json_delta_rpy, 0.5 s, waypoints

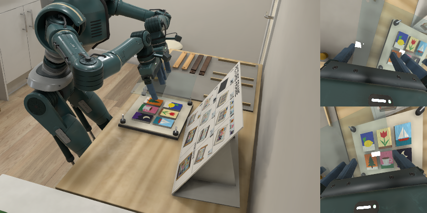R 409 -178 900, 36 6 -93, -10 -99 -11, 103. L 420 -25 897, 34 -15 -93, -7 -99 14, 102. Base. Camera 543 -1335 1504, -9 86 -51, 99 15 7

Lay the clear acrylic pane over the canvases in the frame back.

{"right": {"position": {"x": -12.3, "y": 1.1, "z": 3.2}, "rotation": {"roll": 1.5, "pitch": -0.2, "yaw": 1.0}, "grip": 0.91}, "left": {"position": {"x": -16.0, "y": -15.5, "z": -0.7}, "rotation": {"roll": -0.5, "pitch": 0.0, "yaw": -1.0}, "grip": 0.91}, "base": {"forward": 0.0, "left": -0.1, "turn_left": 0.0}}
